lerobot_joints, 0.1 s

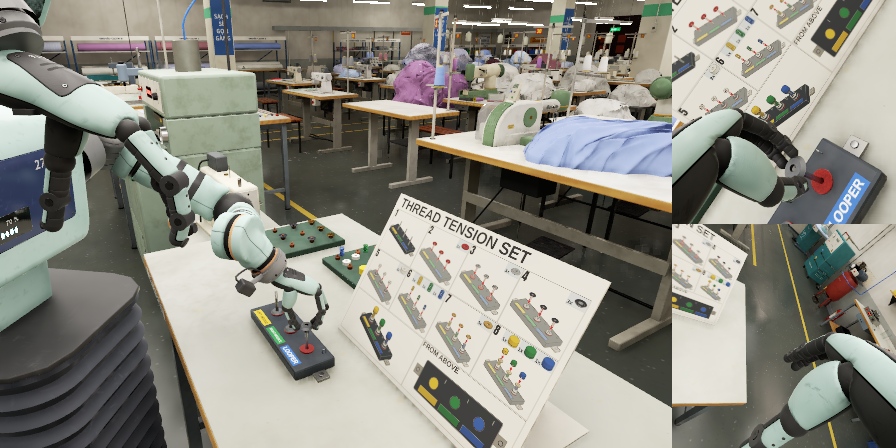R joints 105 95 -65 111 -117 98 -166, 467 -311 1225, 0 0 -100, 100 0 0, 81, tips 13 -10 103, 18 89 104, 3 90 105. L joints 52 28 -51 105 63 -131 132, 503 88 878, 2 1 -100, -92 -38 -3, 19, tips 13 -24 104, 20 -56 105, 5 -55 105. Torso joints 253. Base. Camera 664 -575 1336, -14 92 -37, 99 15 -1
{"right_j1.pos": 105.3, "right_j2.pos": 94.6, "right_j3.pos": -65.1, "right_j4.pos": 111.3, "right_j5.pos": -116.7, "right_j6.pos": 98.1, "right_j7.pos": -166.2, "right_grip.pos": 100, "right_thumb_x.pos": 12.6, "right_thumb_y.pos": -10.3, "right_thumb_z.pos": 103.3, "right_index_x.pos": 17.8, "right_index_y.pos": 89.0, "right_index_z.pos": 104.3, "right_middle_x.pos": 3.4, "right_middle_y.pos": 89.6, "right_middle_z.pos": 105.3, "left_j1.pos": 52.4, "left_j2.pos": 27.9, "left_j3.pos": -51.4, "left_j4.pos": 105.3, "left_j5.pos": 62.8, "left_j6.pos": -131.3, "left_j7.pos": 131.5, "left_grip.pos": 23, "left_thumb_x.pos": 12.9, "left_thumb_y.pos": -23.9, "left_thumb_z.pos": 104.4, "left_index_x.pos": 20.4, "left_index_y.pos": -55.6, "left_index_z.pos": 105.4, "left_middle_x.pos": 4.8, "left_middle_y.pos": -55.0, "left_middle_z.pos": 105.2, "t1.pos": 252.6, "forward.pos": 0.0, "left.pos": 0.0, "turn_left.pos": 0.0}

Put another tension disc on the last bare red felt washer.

{"right_j1.pos": 105.3, "right_j2.pos": 94.6, "right_j3.pos": -65.1, "right_j4.pos": 111.3, "right_j5.pos": -116.7, "right_j6.pos": 98.1, "right_j7.pos": -166.2, "right_grip.pos": 100, "right_thumb_x.pos": 12.6, "right_thumb_y.pos": -10.3, "right_thumb_z.pos": 103.3, "right_index_x.pos": 17.8, "right_index_y.pos": 89.0, "right_index_z.pos": 104.3, "right_middle_x.pos": 3.4, "right_middle_y.pos": 89.6, "right_middle_z.pos": 105.3, "left_j1.pos": 52.1, "left_j2.pos": 28.1, "left_j3.pos": -51.7, "left_j4.pos": 105.2, "left_j5.pos": 62.1, "left_j6.pos": -130.3, "left_j7.pos": 131.2, "left_grip.pos": 5, "left_thumb_x.pos": 13.7, "left_thumb_y.pos": -31.2, "left_thumb_z.pos": 102.7, "left_index_x.pos": 19.5, "left_index_y.pos": -50.7, "left_index_z.pos": 104.2, "left_middle_x.pos": 4.8, "left_middle_y.pos": -52.9, "left_middle_z.pos": 104.6, "t1.pos": 252.6, "forward.pos": 0.1, "left.pos": 0.0, "turn_left.pos": 0.0}
